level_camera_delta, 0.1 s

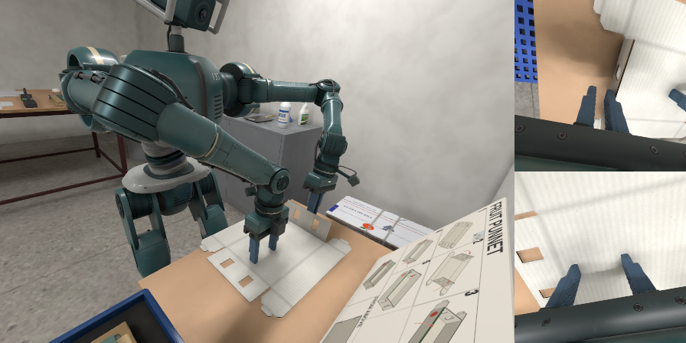R 56 430 471, 1 100 -1, 70 0 71, 60. L 203 389 613, -13 98 -12, -71 -17 -68, 14. Base. Camera 1274, 4 41 91, 100 -9 0

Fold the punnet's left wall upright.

R499510503500499501501 L482506484495500506501 B500500500
